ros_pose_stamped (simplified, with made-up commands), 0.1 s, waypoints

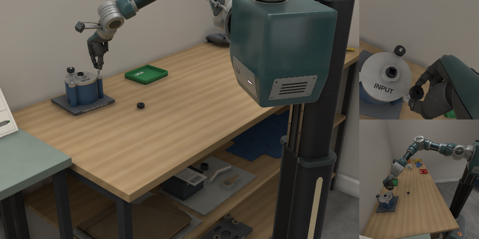R 385 -644 144, 0 0 -100, 32 -95 0, 13, tips 15 27 124, 15 64 125, 7 45 62, -10 42 56, -22 42 51. Base. Camera 514 959 731, -23 -86 -45, -97 26 1
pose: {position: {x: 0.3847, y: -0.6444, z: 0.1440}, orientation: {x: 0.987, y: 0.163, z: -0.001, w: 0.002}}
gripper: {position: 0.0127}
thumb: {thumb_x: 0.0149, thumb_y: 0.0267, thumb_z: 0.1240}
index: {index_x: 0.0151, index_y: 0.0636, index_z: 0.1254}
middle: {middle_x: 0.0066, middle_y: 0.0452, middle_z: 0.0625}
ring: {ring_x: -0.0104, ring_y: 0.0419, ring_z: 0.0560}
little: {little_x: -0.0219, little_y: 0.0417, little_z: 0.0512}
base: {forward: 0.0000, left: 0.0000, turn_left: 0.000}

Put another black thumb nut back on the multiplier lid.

pose: {position: {x: 0.3838, y: -0.6445, z: 0.1420}, orientation: {x: 0.987, y: 0.161, z: 0.000, w: 0.005}}
gripper: {position: 0.0000}
thumb: {thumb_x: 0.0162, thumb_y: 0.0410, thumb_z: 0.1206}
index: {index_x: 0.0171, index_y: 0.0496, index_z: 0.1213}
middle: {middle_x: 0.0066, middle_y: 0.0452, middle_z: 0.0624}
ring: {ring_x: -0.0106, ring_y: 0.0421, ring_z: 0.0556}
little: {little_x: -0.0213, little_y: 0.0410, little_z: 0.0514}
base: {forward: 0.0001, left: 0.0000, turn_left: 0.000}
